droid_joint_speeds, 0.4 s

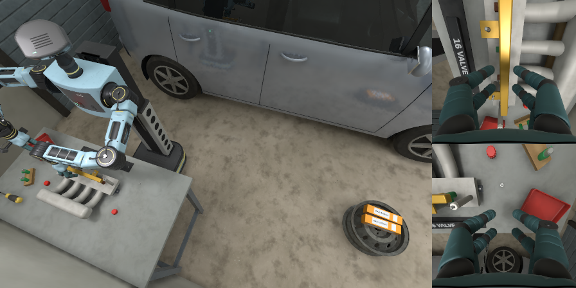R joints 106 75 -108 129 -89 85 -36, 372 -270 1001, 0 0 -100, -1 -100 0, 26, tips 18 -21 131, 19 22 131, -19 22 131, -19 -21 131. L joints 76 19 -83 102 -103 95 81, 404 -1 968, 1 0 -100, 100 -1 1, 29, tips 19 23 131, 19 -23 131, -19 -23 131, -19 23 131. Torso joints 741. Base. Camera 511 877 1950, -42 -21 -88, -34 94 -6

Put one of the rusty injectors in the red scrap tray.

[0.00, 0.00, 0.00, 0.00, 0.00, 0.00, 0.00, 0.77, 0.000, 0.000, 0.000, 0.000, 0.000, 0.000, 0.000, 0.000, 0.000, 0.000, 0.000, 0.000, -0.11, 0.01, -0.09, -0.06, -0.11, -0.13, -0.05, 0.80, 0.000, -0.014, 0.000, 0.000, 0.015, 0.000, 0.000, 0.013, 0.000, 0.000, -0.013, 0.000, 0.000, 0.000, 0.000, 0.000]
